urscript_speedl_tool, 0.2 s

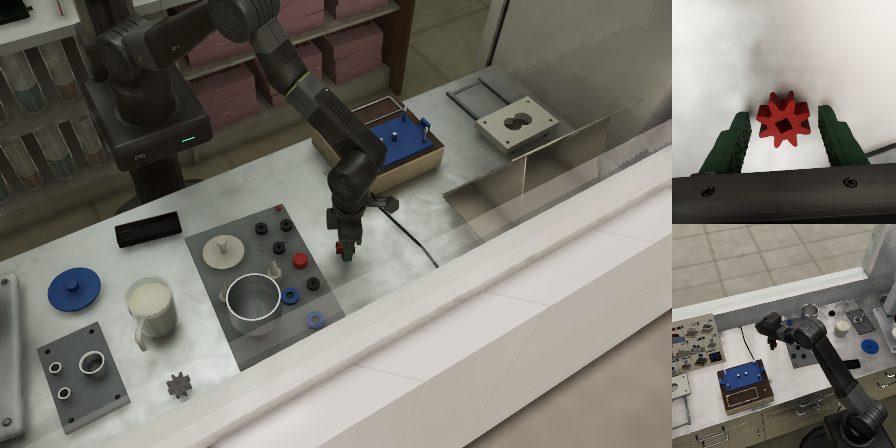R 58 1075 761, 0 100 0, 8 0 -100, 56. Base. Camera 1099, 3 80 60, 100 -3 0

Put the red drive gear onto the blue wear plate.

speedl(in_tool([-0.004, -0.002, 0.019, 0.00, 0.00, 0.00]), a=5)
rq_move(125)
set_base([0.000, 0.000, 0.00])
